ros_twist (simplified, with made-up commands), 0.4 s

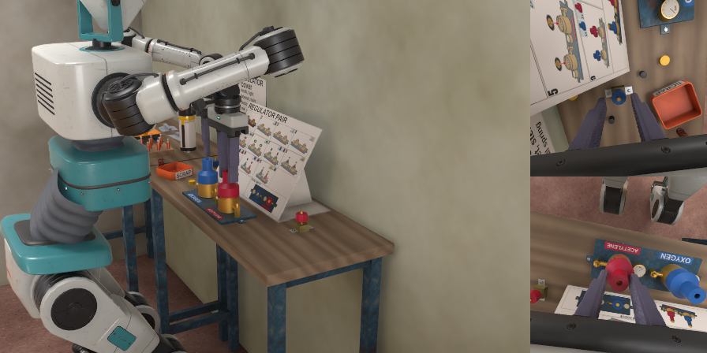R 347 -68 104, 0 0 -100, -2 100 0, 38. L 458 242 73, 0 1 -100, -100 2 0, 43. Base. Camera -354 -1477 629, 47 82 -32, 87 -50 0

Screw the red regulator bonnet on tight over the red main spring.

right_twist: {linear: {x: 0.000, y: 0.000, z: 0.002}, angular: {x: 0.00, y: 0.01, z: 1.73}}
right_gripper: {position: 0.021}
left_twist: {linear: {x: 0.000, y: 0.000, z: 0.000}, angular: {x: 0.00, y: 0.00, z: 0.00}}
left_gripper: {position: 0.043}
cmd_vel: {linear: {x: 0.000, y: 0.000}, angular: {z: 0.000}}
